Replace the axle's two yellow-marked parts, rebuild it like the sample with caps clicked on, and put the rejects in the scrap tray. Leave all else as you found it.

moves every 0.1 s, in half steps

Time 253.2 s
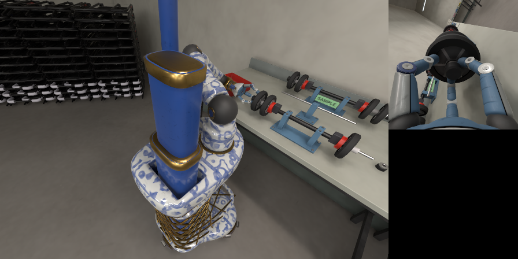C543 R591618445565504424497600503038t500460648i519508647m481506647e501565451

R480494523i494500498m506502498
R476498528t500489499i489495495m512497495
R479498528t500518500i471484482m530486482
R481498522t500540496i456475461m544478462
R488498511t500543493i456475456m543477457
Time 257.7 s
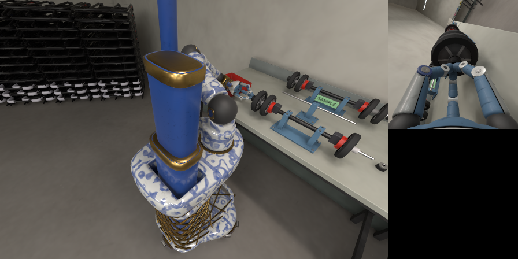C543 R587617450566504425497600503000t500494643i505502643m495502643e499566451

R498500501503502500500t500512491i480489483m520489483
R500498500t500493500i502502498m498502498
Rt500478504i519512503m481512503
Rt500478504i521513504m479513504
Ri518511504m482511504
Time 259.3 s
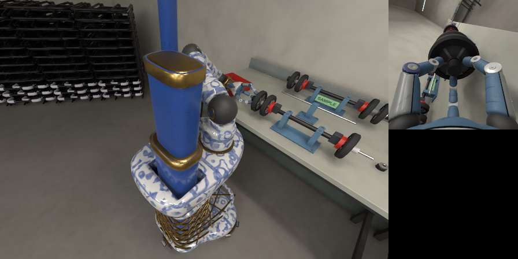C543 R589617447565505424497600504045t500470647i526515646m474515647e500565451

hold
Rt500503500i498499500m503498500
Rt500506500i496498500m505497500
hold
Rt500506500i496498500m505497500
Rt500505500i496498500m505497500
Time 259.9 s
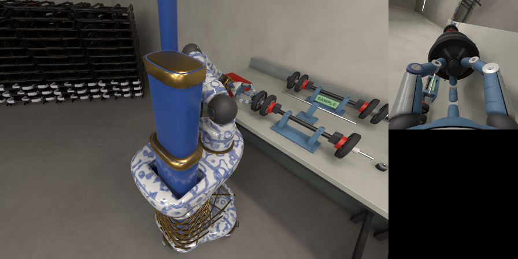C543 R589617447565505424497600504036t500475647i523513646m478513647e500565451

Rt500505500m501500500
Rt500505500i499499500m500500499
Rt500501500m503498499
Rt500517491i478487488m525485486
Rt500533478i460477468m542476466
R500500500t500542466i452473449m549472446
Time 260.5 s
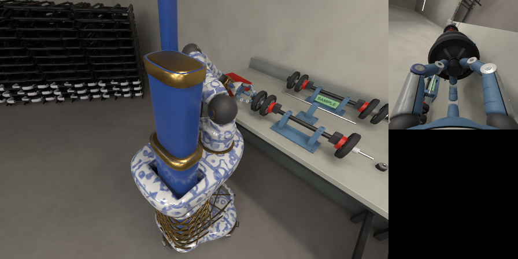C543 R589617447565505424497600504027t500482646i520511646m480511646e500565451

Ri453474450m548473448
Rt500539468m548476449
Rt500538469m548477450
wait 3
R497502502
hold
Rt500538470i453473450m549478450
hold
hold
R500502500t500521487i470483480m531486480
R502502496t500499500i499500500m500499500
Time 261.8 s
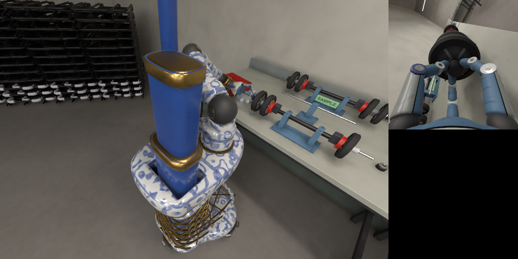C543 R589617447565505424497600504025t500483645i520511646m480509646e500565451

Ri500501500m499500500
Rt500499500i501501500m499501500
Rt500500499i501501500m500501500
Rt500499500i502501500m499501500
Rt500493500i504503500m497504500
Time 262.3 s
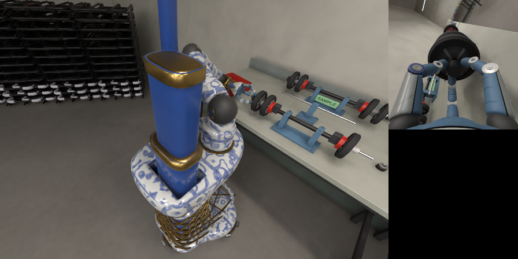C543 R589617446565505424497600504032t500479645i523513646m477509646e500565451

Rt500491501m497505500
Ri502501500
Ri501501500m498503500
Rt500494500i504502500m496503500
hold
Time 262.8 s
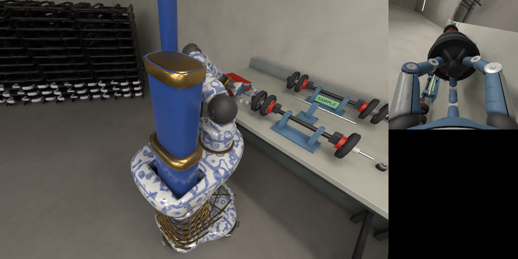C543 R590617446565505424497600504047t500469646i527516646m473515646e500565451

Rt500496500m497502500
hold
hold
R488500514
R476500531
R472498539
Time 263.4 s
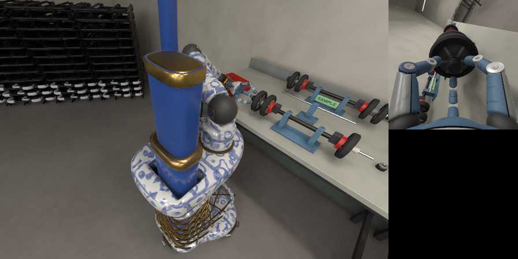C543 R587617449565505424497600504052t500466646i529517646m471517646e500565451

R475494536502500503500t500496500i503502500m497502500e494506499
R492488529506498508500t500491500i508505500m492505500e499488496
R510482517508494514500t500486500i512507500m487507500
R522480509514492522500t500483500i515509500m485509500
R522480506519492526500t500482500i516509500m483510500
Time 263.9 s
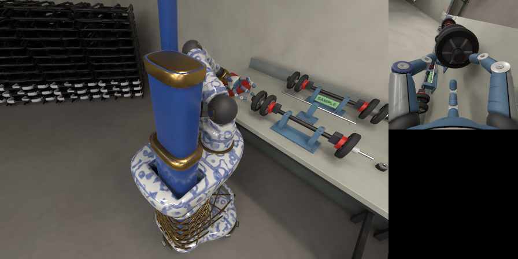C543 R586614456566517427486599510077t500453646i540523647m460523647e501559449

R520482503522490529500t500482500i517510500m483510500
R518484501522490529500t500482500i517510500m483510500
R517484500522490529500t500485501i514508500m486508500
R517484502520490530500t500490500
R517484502520490530500
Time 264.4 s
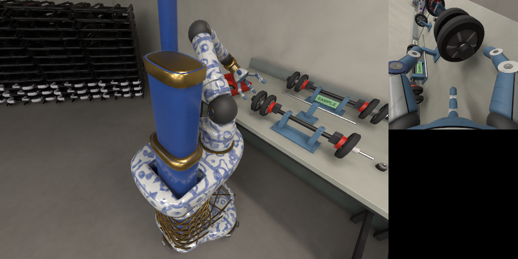C543 R591611457563548439459587526129t500428647i562536647m437536647e509538440

R518484501522490529500
R517484500522490529500
R517486500523490530500e538448454
R518486501522490529500
R518486501522490529500
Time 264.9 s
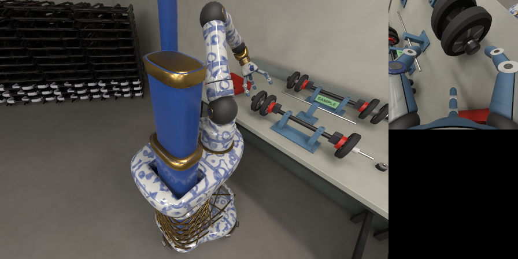C543 R595608458551574457434566536131t500426646i563536647m436537647e519523428

R520486500521490532500
R519486498520490530500
R518484501522490529500
R518484501522492529500
R520486500522490529500
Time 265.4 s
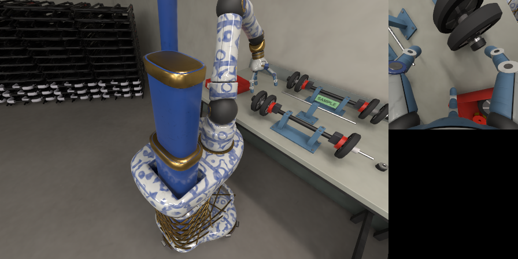C543 R600604459530592477416537539131t500426646i563536647m436537647e532515417

R520488500522490529500
R520486500523490530500
R520486500521492532500
R518488501518496531500
R518488501516500528500
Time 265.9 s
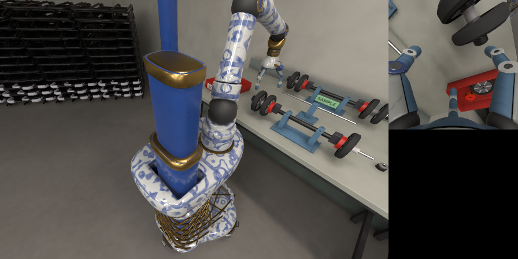C543 R604601460503600496407505536131t500426646i563536647m436537647e543513412

R520488503512510529500
R520488503506520531500
R520490503503522530500
R518490501504522529500
R518488501504522529500
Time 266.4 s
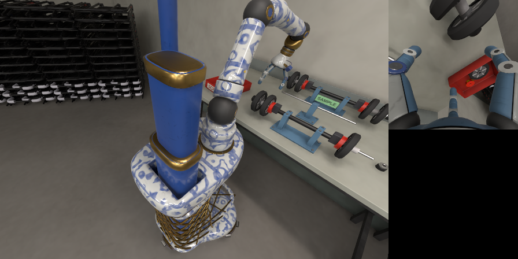C543 R608598461476597504416477550131t500426646i563536647m436537647e555519417

R521488502503522530500
R521490502503524530500
R518492501503524530500
R518490501503522530500
R518490501503522530500
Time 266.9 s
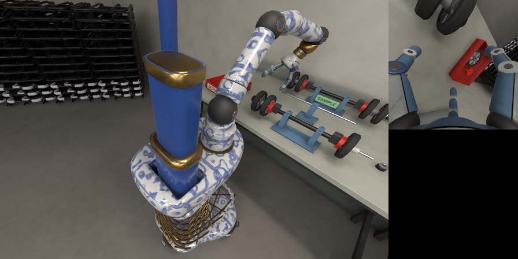C543 R613595462452587514439456565131t500426646i563536647m436537647e570528419

R517490502504522529500
R517490502504522529500
R518492501503522530500
R518492501503524530500e549528476
R517490502503524530500e550522463
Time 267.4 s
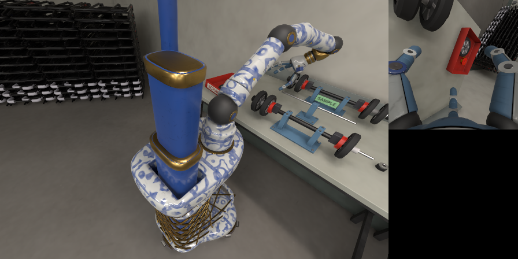C543 R617592463434570528468441574131t500426646i563536647m436537647e583537416

R516490501504522529500e546522461
R518490501504522529500e541522462
R518490501504524529500e537520460
R517490502503524530500e534520459
R516492501503522530500e532518459
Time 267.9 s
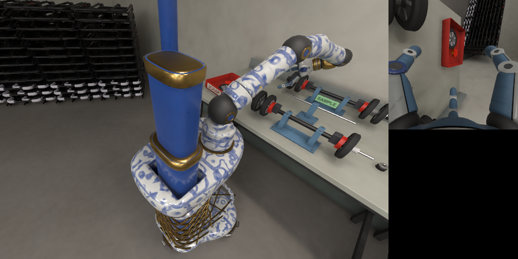C543 R622588464425549544502435576131t500426646i563536647m436537647e594543406

R516490501504522529500e527514460
R516490501504524529500e521512464
R515490504504524529500e514510472
R515490504503522530500e512508479
R517490502503522530500
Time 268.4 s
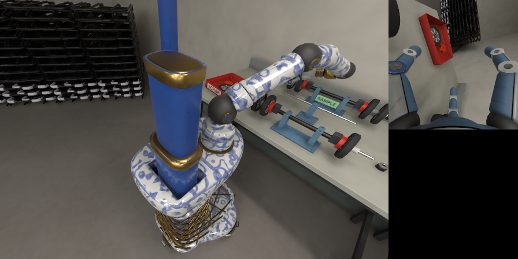C543 R626585465426527561536439570131t500426646i563536647m436537647e600546397

R517488502504524529500
R520486503503522528500
R524482505504520525500
R525482506502514519500
R522482506501508512500
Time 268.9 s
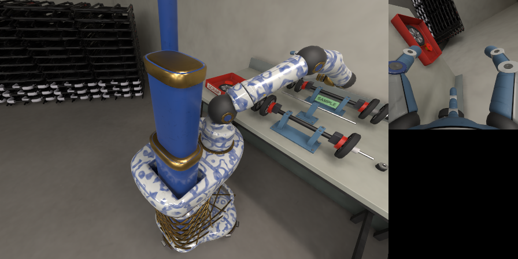C543 R632580467434509575561449560131t500426646i563536647m436537647e601547393

R515490504502506506500
hold
hold
hold
hold
B500498500
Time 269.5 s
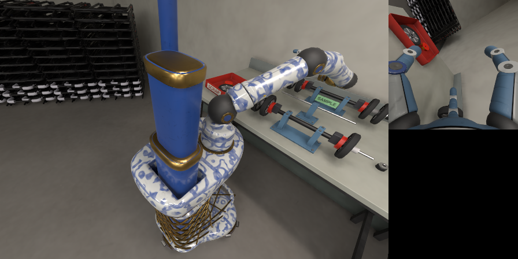C543 R634579468436507576564450558131t500426646i563536647m436537647e602548393

B500494500
B500489500
B500484500
B500480500
B500476500
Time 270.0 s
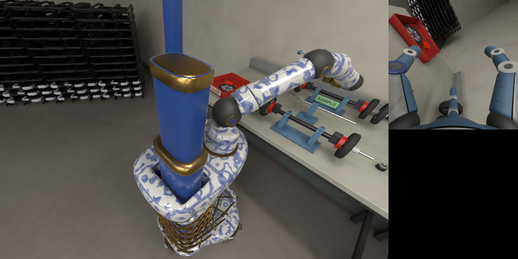C543 R638579463436507576564450558131t500426646i563536647m436537647e606548388

B500472500
B500468501
B499464501
B499460500
B500456500
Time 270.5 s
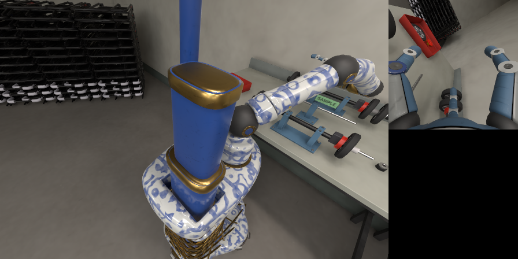C543 R650579449436507576564450559131t500426646i563536647m436537647e619548374

B500453500
B500451500
B499448501
B499445501
B500443500
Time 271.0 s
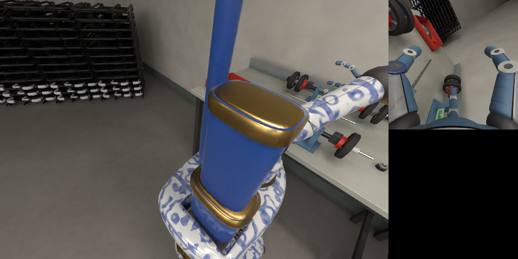C543 R668579429435507576564450559131t500426646i563536647m436537647e637548354

B500442500
B500440501
B499439501
B499438500
B500437500
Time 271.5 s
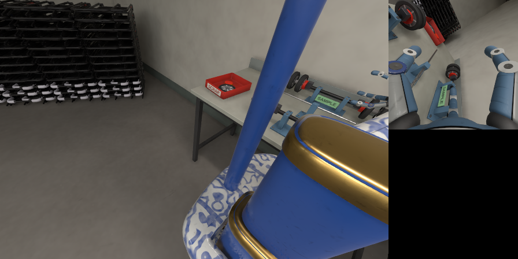C543 R690579405435507576564450559131t500426646i563536647m436537647e659548330

B500437500
B499438501
B499437501
B500438501
B500439500
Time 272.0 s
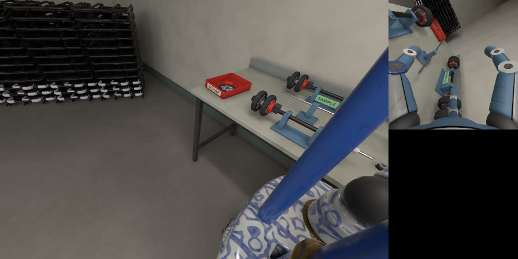C543 R711579382435507576564450559131t500426646i563536647m436537647e682548305

B500441500
B499442500
B499445501
R498498501 B500446501
B500449500
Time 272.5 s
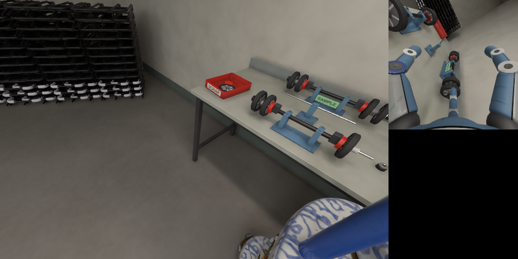C543 R734579357435507576564450559131t500426646i563536647m436537647e703548282

B500453500
B499455500
B500459500
B500462500
B500466501
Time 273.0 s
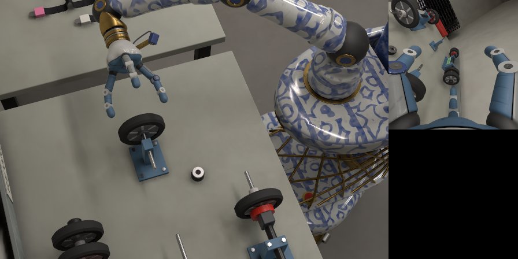C562 R471823445532507406419450469131t500426646i563536647m436537647e528791503

B499470501
B500475500
B500478500
B500482500
B500487500
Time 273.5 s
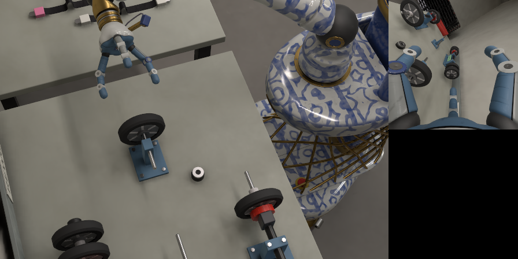C562 R466823457533507406419450469131t500426646i563536647m436537647e523791516

B500492500
hold
hold
hold
hold
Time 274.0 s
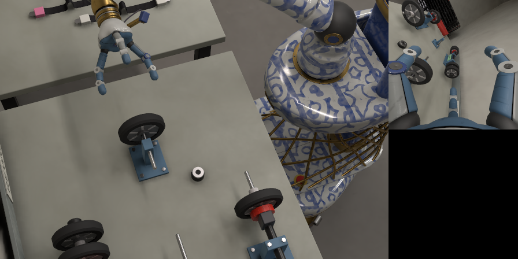C562 R466823459533507406419450468131t500426646i563536647m436537647e522791518

hold
R501520498
R502546497
R504576498
R504598500
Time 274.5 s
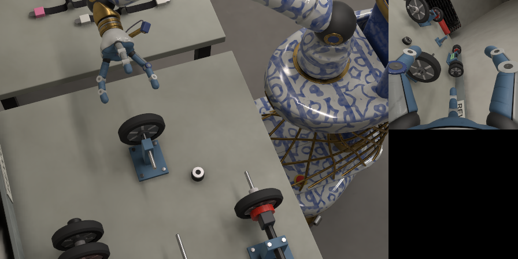C562 R467835459533506406419450469131t500426646i563536647m436537647e521795518

R502608504
R501608506
R501594503
R504576498502502501500
R506548487
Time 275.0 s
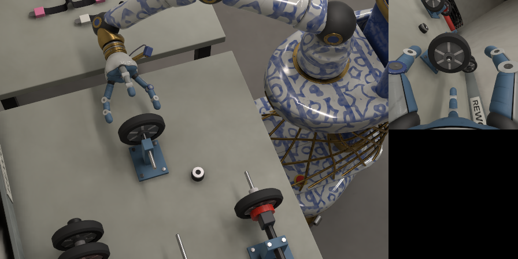C562 R467860459532506405419450469131t500426646i563536647m436537647e515810519

R507522481
R507508485
hold
R500498500
hold
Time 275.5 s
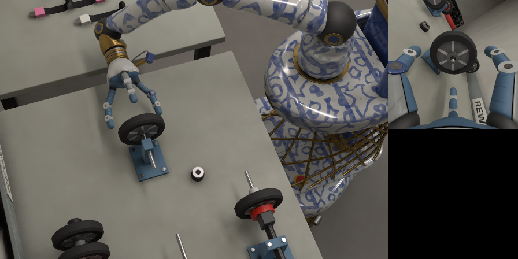C562 R468862456532507405419450469131t500426646i563536647m436537647e515810518

R502498497
R508500486
R514502473
R516502463e502486478
R514500462t500504500i498499499m501499499e501486475
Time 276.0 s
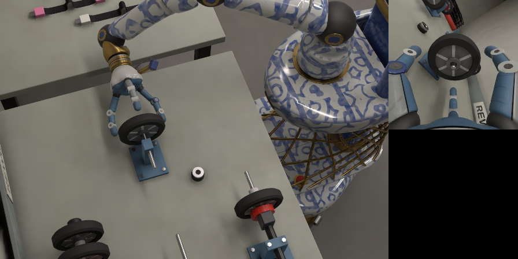C562 R471862450532507405419450469131t500426646i563536647m436537647e515808515

R512500465t500506500i496498499m503498499
R510498473t500506500i496498500m504498500
R505498484i495497500m505498500
Ri495497500m505497500
R500500500t500501500i495497500
Rt500502500i495497500m504497500
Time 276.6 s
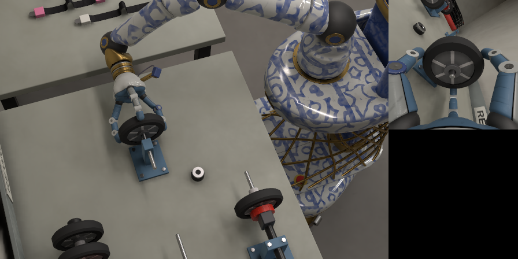C562 R473862445532507405419450469116t500433646i556532646m443533646e516806512

Rt500499501i498499501m502499501
R501500498t500520501i473484499m527484499
Rt500541496i449470487m551470488
Rt500556488i434462470m566462472
Rt500554488
hold
R498500503
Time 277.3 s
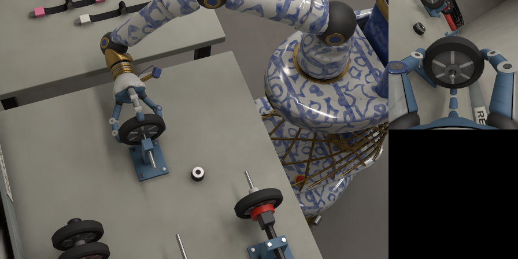C562 R473862445532507405419450469111t500436647i554531647m446533647e516806512

R494500517
R489500533
R485500547
R484498553
R488490547
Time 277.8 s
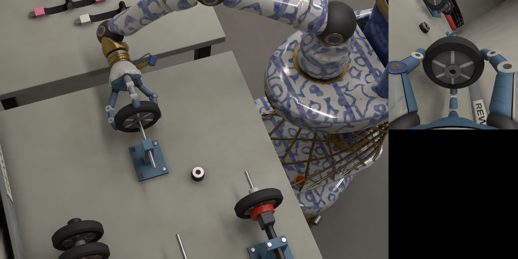C562 R469862456532507405419450469111t500436647i554531647m445533647e515808516

R495478535
R512460522
R528444512
R546434498
R560438483
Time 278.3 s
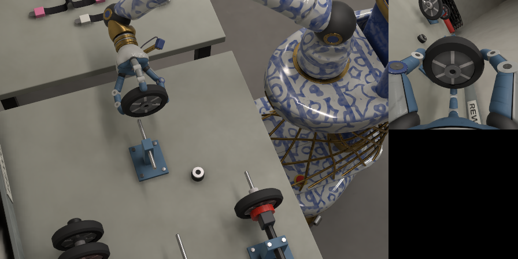C562 R476849459531507405419450470111t500436647i554531647m445533647e520797519

R570450466
R578466454e541430476
R582486443e535442470
R582502435e529458471
R577516432i435464470m564460471e520474472
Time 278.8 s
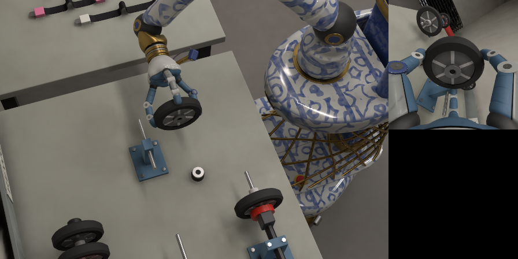C562 R497844445531507405419450470111t500436647i554532647m445533647e531779514

R572530432
R568540431
R563548436
R559552438
R555552445
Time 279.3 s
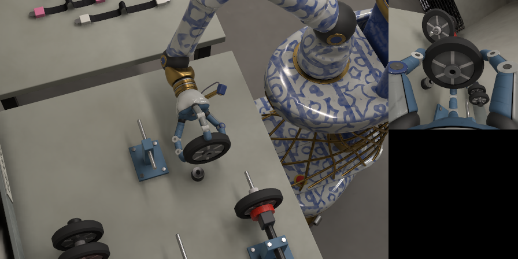C562 R515856428532507405419450469111t500436647i553532647m445532646e530779507

R545538462
R534524479
R520510491
hold
Ri437463471m565462472
hold
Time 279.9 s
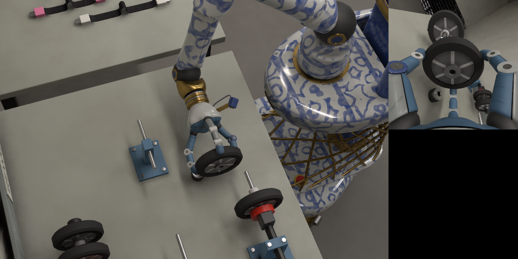C562 R521861423532507405419450469111t500436647i553532647m445532646e528782504

R503498499
R519500500
R538502502
R556502501
R560502497498498499500
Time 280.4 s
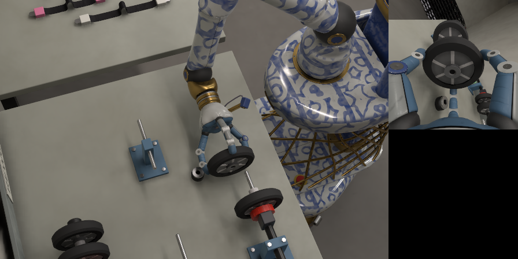C562 R530861424532507405419450469111t500436647i553532647m445532646e529780504

R548502490
R531500484
R517498480
R510500483
R504500490
